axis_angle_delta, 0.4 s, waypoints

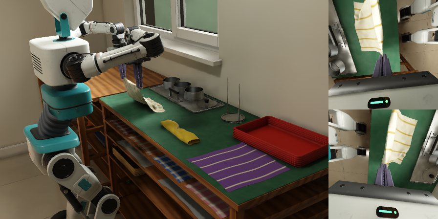R 385 -94 163, 3 0 -100, 100 -3 3, 1. L 401 133 158, 3 -1 -100, -100 3 -3, 2. Base. Camera -401 -1705 702, 46 81 -35, 86 -51 -5

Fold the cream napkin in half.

right position: 2.2 -0.4 2.6; rotation: 0.28 0.96 0.03 1.7; gripper: 0.0
left position: 2.4 -0.4 2.5; rotation: -0.01 1.00 -0.09 1.8; gripper: 0.0
base: 0.0 0.0 0.0
